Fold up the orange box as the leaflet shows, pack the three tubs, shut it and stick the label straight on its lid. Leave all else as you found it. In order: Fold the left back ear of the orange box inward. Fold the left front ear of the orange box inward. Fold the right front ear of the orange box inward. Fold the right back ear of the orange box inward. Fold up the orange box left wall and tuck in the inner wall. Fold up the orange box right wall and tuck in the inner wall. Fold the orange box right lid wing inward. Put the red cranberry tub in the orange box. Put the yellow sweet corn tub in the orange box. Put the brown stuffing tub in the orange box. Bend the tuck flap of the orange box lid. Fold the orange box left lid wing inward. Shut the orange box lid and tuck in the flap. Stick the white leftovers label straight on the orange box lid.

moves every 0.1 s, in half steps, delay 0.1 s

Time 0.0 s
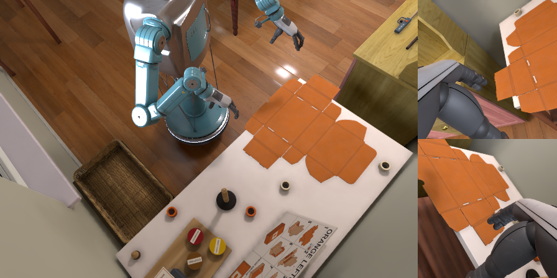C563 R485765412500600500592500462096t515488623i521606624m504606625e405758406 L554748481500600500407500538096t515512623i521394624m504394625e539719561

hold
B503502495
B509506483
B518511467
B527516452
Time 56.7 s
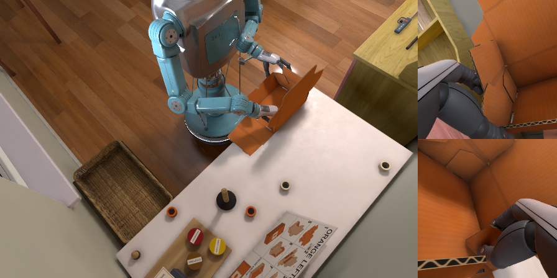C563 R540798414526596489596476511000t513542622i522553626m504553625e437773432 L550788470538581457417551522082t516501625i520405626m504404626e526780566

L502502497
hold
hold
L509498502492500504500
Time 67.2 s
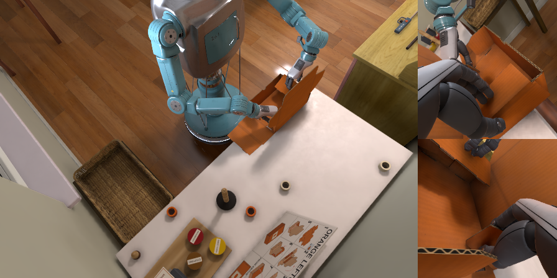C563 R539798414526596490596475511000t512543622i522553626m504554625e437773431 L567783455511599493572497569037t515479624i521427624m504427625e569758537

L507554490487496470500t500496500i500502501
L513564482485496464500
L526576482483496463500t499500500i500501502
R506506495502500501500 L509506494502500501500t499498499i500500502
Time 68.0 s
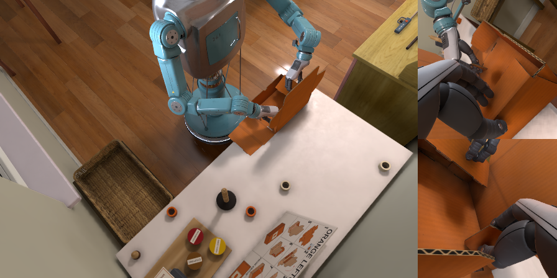C563 R540797413526596489596475511000t513542622i522552626m504554626e437773431 L567784451524595480571497571038t515482624i521427625m504432625e568761541

Lt500491499i500504499m500502499
L503508500499500502500t500490499i500505499
L504510501493500510500t500493500i500503500m500499500
Rt503515494i498488495m500493497 L506512502487500515500t500497500i501502500m500495501
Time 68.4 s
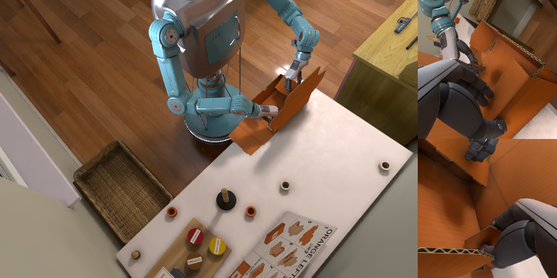C563 R540797413526596489596475511000t513542622i522552626m504554626e437773431 L566784451523595479571499570036t515481624i521427625m504433624e567762542

Rt500501500i500499500m500499500 L504514501485500517500t500499500i501501500m500494501
Rt500499500i500501500m500501500 L504514501488498513500
Rt500498500i500501500m500501500 L502510501492498507500
R497500498i500501499m500502499 Li500501500
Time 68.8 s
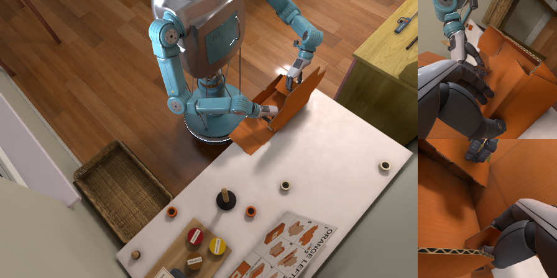C563 R540797414526596490596475511000t512540623i522555626m504556626e437773431 L567785452513594469570513570039t515480624i521427625m504427625e566764546

R488474496t501498500i500502500m500502500
R478448496t502491500i500510499m500508499 Lt501498500
R472432497t503482501i499515500m501515499
R474432501502506501500t502478501i499517500m500516499
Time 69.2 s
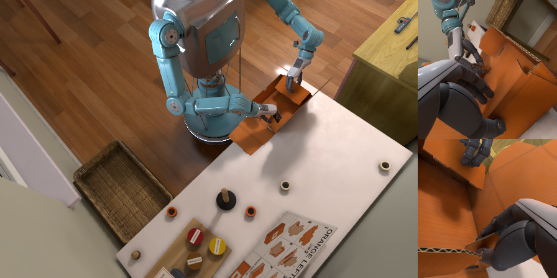C563 R536788413526596490596475511018t514531623i522563626m504565625e435771428 L567785452513594469570513570039t515480624i521427625m504427625e565764547

R477446508504520501500t501487501m500510500 Lt501497500
R480464513507536500500t500496500 Li500502500
R484484518510550500500t500501500
R486494519512560501500i500500499
